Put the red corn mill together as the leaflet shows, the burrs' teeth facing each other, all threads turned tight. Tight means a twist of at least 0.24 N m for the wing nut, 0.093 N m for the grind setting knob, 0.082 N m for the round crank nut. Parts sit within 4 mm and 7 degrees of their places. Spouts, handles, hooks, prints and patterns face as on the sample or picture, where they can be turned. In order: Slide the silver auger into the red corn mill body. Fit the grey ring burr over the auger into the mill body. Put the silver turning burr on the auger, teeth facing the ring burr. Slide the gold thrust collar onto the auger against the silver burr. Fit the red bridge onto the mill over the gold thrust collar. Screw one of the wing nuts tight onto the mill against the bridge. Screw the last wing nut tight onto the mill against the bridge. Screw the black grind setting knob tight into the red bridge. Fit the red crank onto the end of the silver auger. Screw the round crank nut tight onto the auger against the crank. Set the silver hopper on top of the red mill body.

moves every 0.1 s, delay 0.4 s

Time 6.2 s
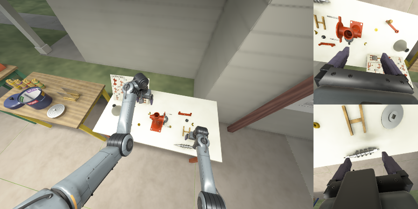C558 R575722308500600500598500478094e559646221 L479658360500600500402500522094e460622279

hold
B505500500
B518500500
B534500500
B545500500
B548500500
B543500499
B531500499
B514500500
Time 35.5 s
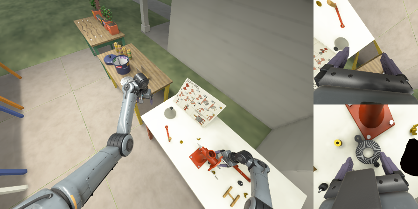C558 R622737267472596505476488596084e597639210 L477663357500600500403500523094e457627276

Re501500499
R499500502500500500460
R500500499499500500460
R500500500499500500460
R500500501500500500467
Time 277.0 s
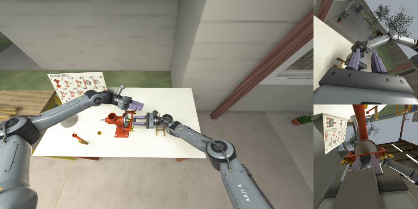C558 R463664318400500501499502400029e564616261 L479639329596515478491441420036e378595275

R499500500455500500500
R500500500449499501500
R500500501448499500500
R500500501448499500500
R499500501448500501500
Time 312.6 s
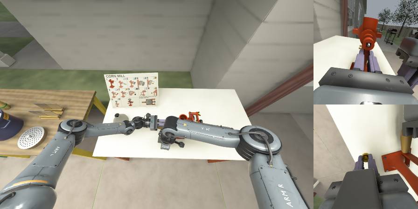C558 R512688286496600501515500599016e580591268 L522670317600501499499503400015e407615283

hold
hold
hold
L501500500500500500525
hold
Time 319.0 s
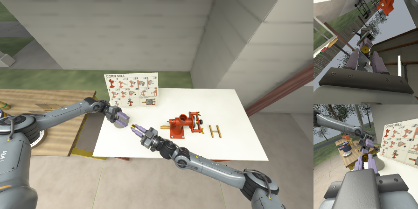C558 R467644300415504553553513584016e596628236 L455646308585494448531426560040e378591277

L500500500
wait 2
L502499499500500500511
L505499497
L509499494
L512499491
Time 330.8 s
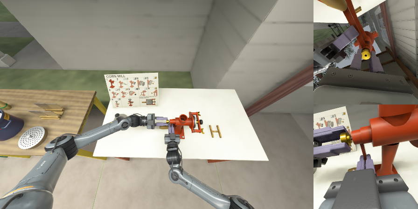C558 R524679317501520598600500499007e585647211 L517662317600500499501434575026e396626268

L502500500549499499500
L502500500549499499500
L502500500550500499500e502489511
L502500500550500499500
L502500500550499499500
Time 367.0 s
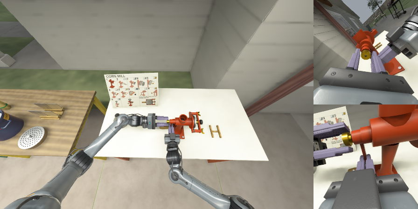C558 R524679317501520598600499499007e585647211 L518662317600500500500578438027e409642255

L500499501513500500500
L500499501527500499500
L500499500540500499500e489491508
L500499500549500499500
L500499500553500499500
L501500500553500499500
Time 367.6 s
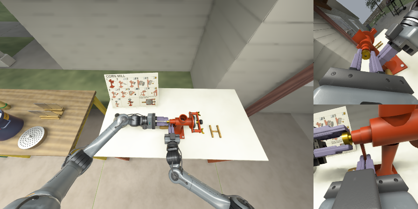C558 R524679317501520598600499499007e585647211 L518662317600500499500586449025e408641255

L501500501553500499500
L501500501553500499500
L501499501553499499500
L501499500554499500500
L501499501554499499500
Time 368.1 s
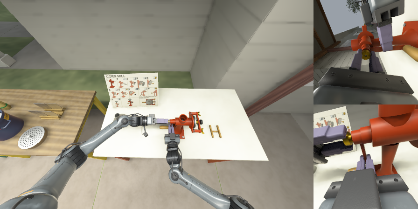C558 R524679317501520598600500499007e585647211 L518662317600499499501592540025e403637259

L501500501553499499500e492488510
L501499501553499499500
L501499501554499499500
L501499501554499499500
L501499501553499499500
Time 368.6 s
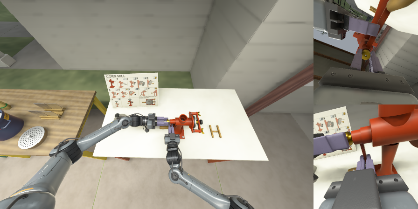C558 R524679317501520598600500499007e585647211 L518662317600500498502515599025e399631264

L501499501554499498500
R502500500 L501500501556499498500
L501500501548499499500
L501499501537500499500
L501499501521500499500
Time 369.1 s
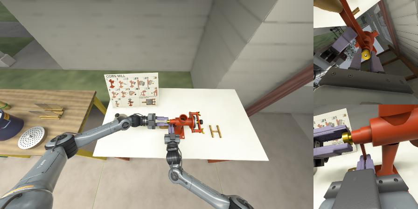C558 R524679318501517598600500499007e584647211 L518661317600500499501426567028e396625269

hold
L501500501504499500500
hold
hold
L501500501503500500518
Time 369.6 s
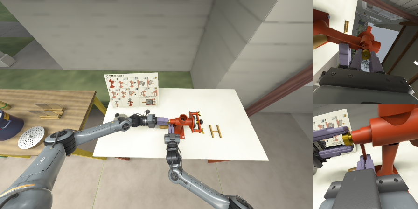C558 R524679318501517599600500499007e584647211 L518661317600500499500401511026e396621273

hold
hold
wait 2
L500500499502500500500
hold
hold
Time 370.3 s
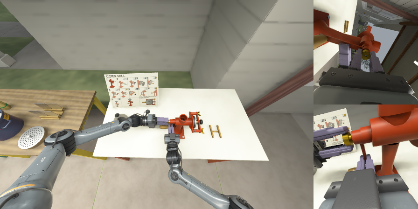C558 R524679318501518598600500499007e584647211 L518661317600500499500401511030e396621273

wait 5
L500500500499500500500
L499500500
L495500500499500500500
L490500501498500500500
L484500501
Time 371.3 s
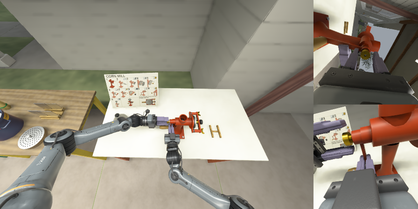C558 R524679317501519598600500499007e585647211 L518661317600500499500400508044e396621273

L479500500499500500500
L477500500
L479500500
L484499501
L490500501
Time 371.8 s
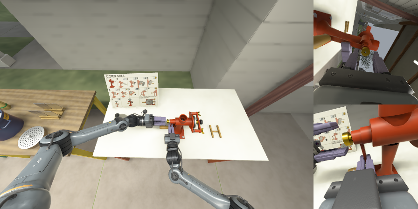C558 R524679317501519598600500499007e585647211 L513661317600500499500401511044e393620271

L496500500
L499500500
hold
hold
R501500500
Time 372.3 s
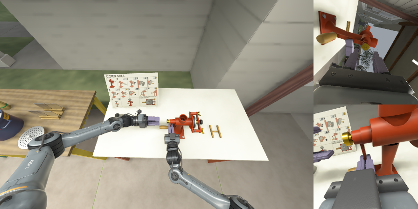C558 R524679317501519598600500499007e585647211 L504661317600500499500401511044e386618269

R500500499498500501500
R499500499
R499500499498500500500
hold
R498499500
R497499501501500500500
R497499503503500500500
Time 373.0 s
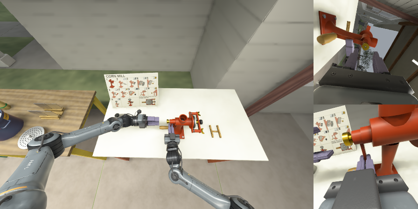C558 R524679317501521598600500499007e585647211 L503661317600500499500401511044e386617268

R498499504506500500500
R497499505507500500500e493501505
R496499504506500500500
R497499503505500500500
hold
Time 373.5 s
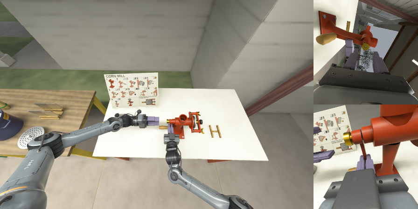C558 R524679317501520598600500498007e584647211 L503661317600500499500401511044e386617268

hold
hold
R499500500500499499529 L496501501500500502526
L492502502500499505500
L485503504500499509500
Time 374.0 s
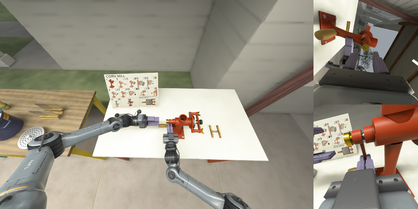C558 R523679319502510599600501498007e580648212 L503661317600500499500401511044e386617268

L480504505501500512500e485477504
L475504507501499516500
L472505508501499518500
R500500500 L469506507501499519500
L469506507501499519500
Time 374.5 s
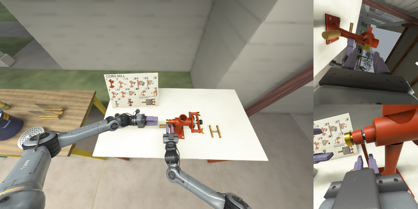C558 R522679319501511599600500499027e581648212 L500662317600507500507401511054e383614268

R501500499500501500500 L469505508501499519500
R501500498500501501500 L469505508500499519500
R501499495 L468505507500499519500
R502498491 L468505507501499519500
R501498484 L468505507501500519500
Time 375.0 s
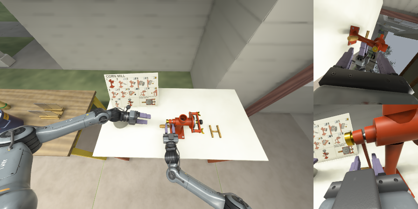C558 R522679319501511599600500499036e581648212 L484665321592539503539408510070e374600269

R500499478500501500500 L467505508501499519500
R500498476 L467505508501499519500
R499498478e505500490 L467504507501499519500
R500498484 L468503508501499519500
R500498490 L467503509501499519500e506488510
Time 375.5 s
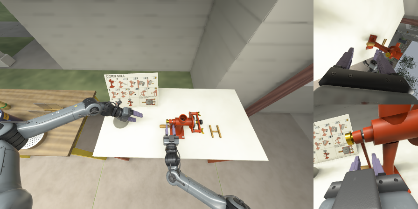C558 R523678315502511599600501498036e582648210 L467668325572569505568428510070e370590269

R499499495 L467504508500499519500
L467503507500499519500
L467503507501499519500
L467502508501499519500
L470502507501499517500
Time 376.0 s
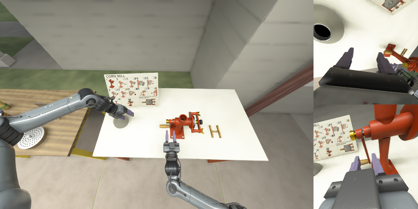C558 R523677305502511599600501497036e584649204 L448670330543590508589456511070e371583272

L475501506501499514500
L482501504500499510500
L489501503500499507500
L495501501
hold
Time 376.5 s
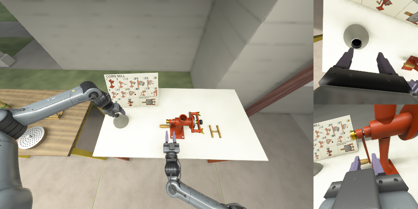C558 R523677304502511599600501497036e584649204 L430671333510599509599489513070e375580277

hold
hold
hold
hold
hold
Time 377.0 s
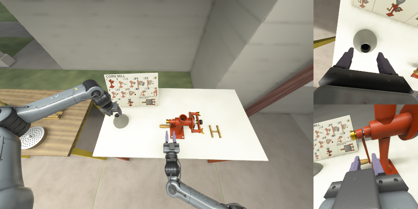C558 R523677304502511599600501497036e584649204 L424672335499600510599500514070e377580278

R499501500 L500500499
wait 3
L499504500
L499508501
L499514501
L500518502501501501500
L499520502
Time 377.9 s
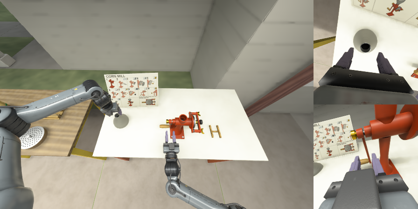C558 R522677304502511599600501497036e583649204 L425672334499600510599500514070e377580278

L499520502500500500500
L499516502
L500511501
L500506501
L500504501
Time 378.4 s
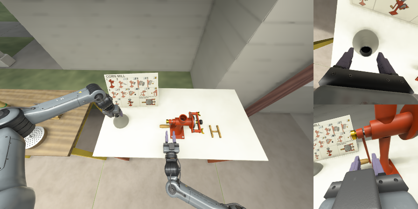C558 R522677304502511599600501497036e583649204 L424680335498599510599500513070e378583279

hold
hold
hold
R500497499501498499500 L500500500500500500460
R499494499502496498500 L500500500500500500460
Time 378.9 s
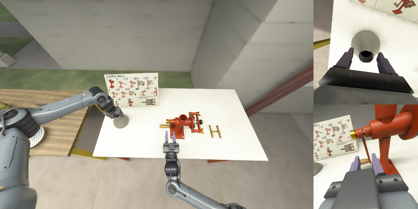C558 R522677304502511599600501497036e583649204 L424685336498599510599500513070e380586280

R497490499503493496500 L501500500500500500460
R495485499504489494500
R495480498505486493500 L500500500500500500460
R495479498506485492500 L500500500500500500460
R494478497506485492500 L500500500500500500490
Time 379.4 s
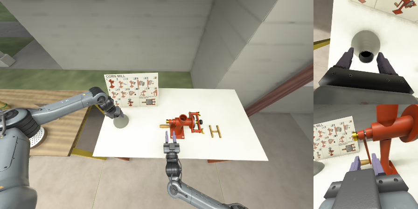C558 R522676304498509600600499502036e585648204 L424686336498599510599500513067e380586280

R493478497506484491500 L500500500500500500490
R493478497506484491500e529475511 L500500500500500500490
R493478497507484492500e527474512
R493478496507484492500 L500498500
R494478496506484491500 L500494500
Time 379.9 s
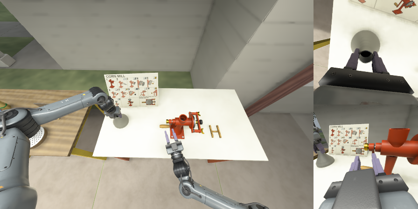C558 R519665303473501596595483527036e599640207 L424686336499599510599500513040e380586280

R494479496506484491500 L501485500500500499500
R494479496506484491500 L502477501501501498500
R494479496506484491500 L505471500501501495500e490487494
R494479495506484492500 L509471497501502492500e487486491
R495479495506484492500 L513475496502504488500
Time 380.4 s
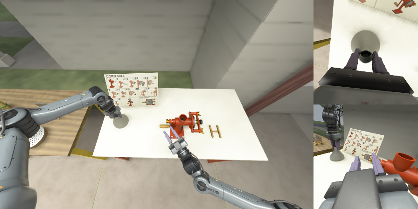C558 R515653301445497584579464550036e614626212 L424684335499600510599500513040e380586280

R494479495506484491500 L516480494502505485500
R495480496506484491500 L518482494502505484500
R495480495506484492500 L519482494503505483500
R496479495506485492500 L519482494503504483500
R496480495506485491500 L518482493502505483500
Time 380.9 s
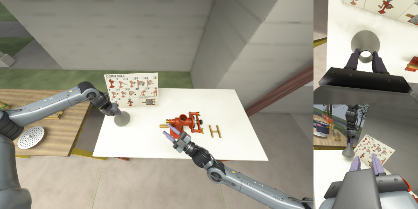C558 R512641298423499564554446565036e623612216 L429671334514598512598485508040e373580275

R496483496506486492500 L519482494502505482500
R497485496505488493500e502480511 L519482494503505482500
R498489497503491495500 L518482493503505483500
R499493499502494497500 L518481493502505483500
L518481493502505482500
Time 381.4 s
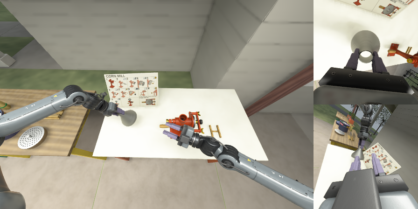C558 R510630295408507539524432569036e628599220 L439661330546588513589454498040e365579265

R499499500 L517481493503505482500
L517481492503505483500
L517481493502505483500
L517480493502505482500
R500500500 L517480493502505482500
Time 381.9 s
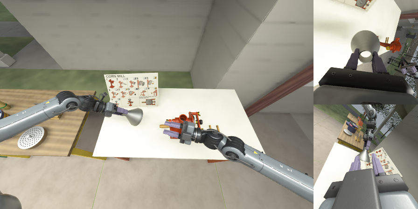C558 R509626294405512528511428568036e628592224 L450652326573568511568428487040e360579258

L517480492502505482500
L516480492503505482500
L516481492503505482500
L516481492502505482500
L515480493502504482500
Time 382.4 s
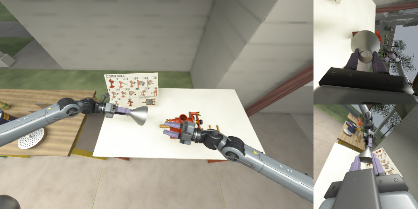C558 R509626294405511528512428568036e628592224 L459642322591540505540411478040e359581255

L515479493502504482500
L515480492502505482500
L515480492503505483500
L512482493503504484500e509514508
L510485494502504486500
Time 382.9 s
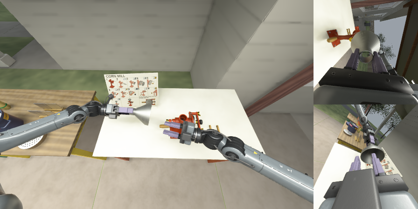C558 R509626294405511528512428568036e628592224 L468631318600508498507404472040e360586256

L507489496501503490500
L505493498500501494500
L502496499500500496500
L501498499
hold
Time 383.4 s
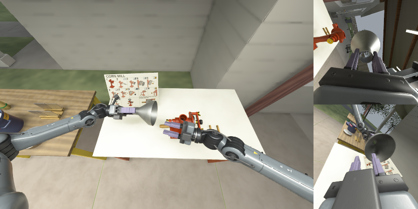C558 R509626294405511528512428568036e628592224 L474622314597481489478408468040e365594260

hold
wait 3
L500498501
hold
hold
hold
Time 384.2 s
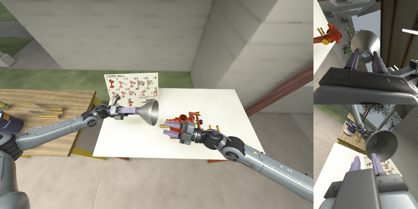C558 R509626294405511528512428568036e628592224 L475621313597477489475409468040e366596261

R497500501
R494501503
R490502504
R486502505
R482502507499500500500
R481503508
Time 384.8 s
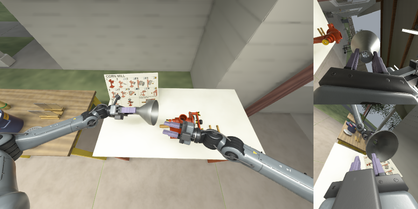C558 R508626294405511528512428568036e628593224 L475621314597477489475409468040e366596261

R482502507
R484502505
R488502503
R492501502
R496500502
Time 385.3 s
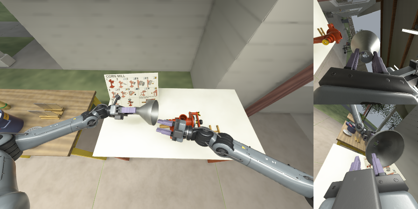C558 R499627297405512528512428569036e624596231 L475621314597477489475409468040e366596261

R498500501
hold
R499500500
hold
hold
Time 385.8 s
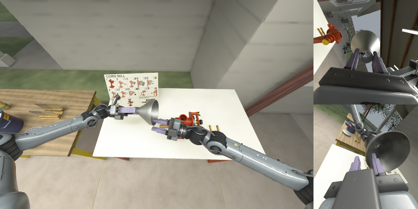C558 R495628299405512528512428569036e620598235 L475621314597477489475409468040e366596261

R500500500500500499464
hold
R500500501500500500500
hold
R500500500
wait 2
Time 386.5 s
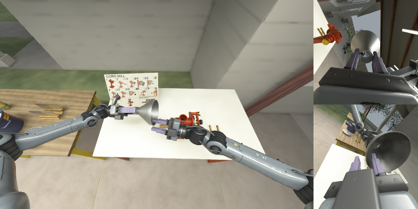C558 R494628299405512528511428569036e620598236 L475621314597477489475409468040e366596261

hold
hold
hold
L500498501500500499522
hold
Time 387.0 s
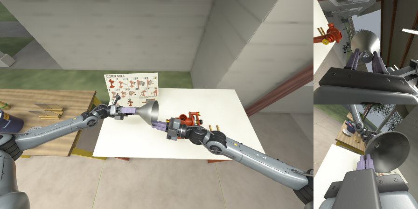C558 R494628299405512528512428568006e620598236 L475621313597478488475409468040e366596261

L500499501
L500499501
hold
hold
hold
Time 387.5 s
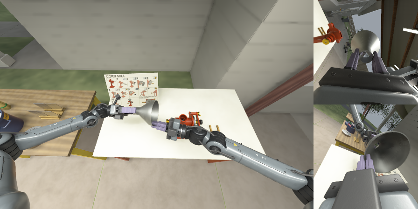C558 R494628299405511529512428568006e620598235 L475621314597478488475409467042e366595261

hold
hold
hold
hold
hold
L498500501
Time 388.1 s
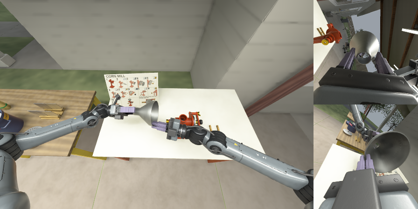C558 R494628299405513528511429569006e620598236 L475621314597477488474409468062e366596261

L495501501
L489503501
L481505502
R501498500501500500500 L475506503
R504498501501499498500 L473506504
R509497502501498495500 L477505504
R514496503501498491500 L484504503
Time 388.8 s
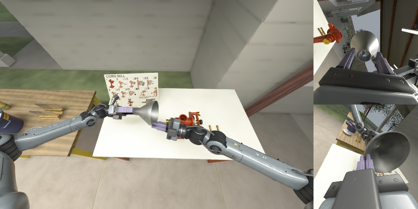C558 R494628299405513528511429569006e620598236 L472621314597477488474409468062e366596260

R519494503501497487500e508471501 L491503501
R523493504500496485500e508467501
R525492504500496484500e506467501
R525492504501495483500
R525493504501495483500
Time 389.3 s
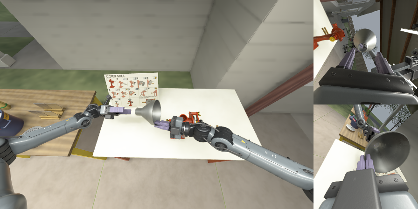C558 R499627299406524525500428569006e622593236 L460624316597477488474409468062e363595257

R526493505501496483500
R526493504501496483500
R526492504500495483500
R526492504500495484500
R526492505501495484500
